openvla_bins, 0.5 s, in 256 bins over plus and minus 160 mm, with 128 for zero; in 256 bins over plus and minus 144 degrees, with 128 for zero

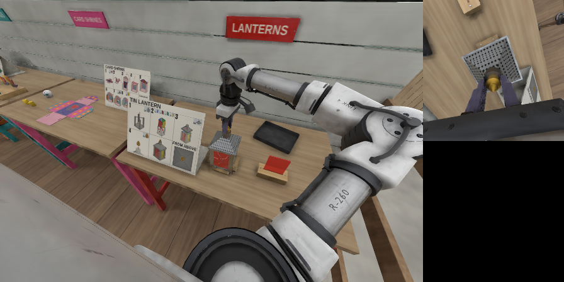R 64 -54 587, 0 70 72, -53 61 -59, 28. Base. Camera 1405, 0 -70 -71

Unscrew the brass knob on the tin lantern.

128 128 128 128 114 114 1 128 128 128
